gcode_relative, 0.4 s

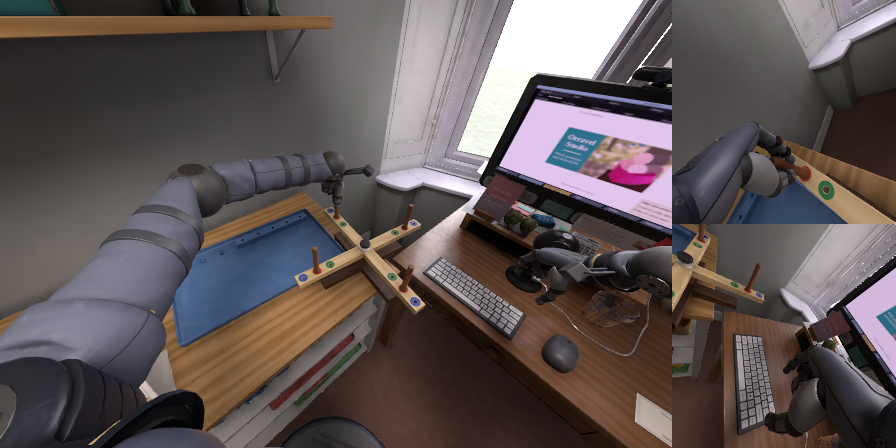R 538 -322 183, 0 0 -100, 95 30 0, 42, tips 15 8 124, 15 86 125, 7 44 74, -10 40 66, -22 39 59. L 732 207 162, -1 -1 -100, -95 -30 1, 7, tips 15 -35 124, 24 -54 125, 6 -59 125, -10 -42 60, -22 -40 54. Base. Head 17 43. Camera 130 24 640, 70 22 -68, 30 -96 0

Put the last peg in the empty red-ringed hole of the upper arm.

T1 G91 G1 X0.0 Y0.0 Z0.0 A0.0 B0.0 C0.0 S41.8
T2 G91 G1 X2.1 Y-2.1 Z-0.3 A0.0 B0.0 C-0.8 S0.0
T2 M100 (thumb) 2.1 -8.9 -2.8
T2 M100 (index) -1.6 4.3 -1.4
T2 M100 (middle) 0.0 3.7 -1.7
T2 M100 (ring) 0.1 -1.0 -1.3
T2 M100 (little) -0.1 -1.0 -1.8
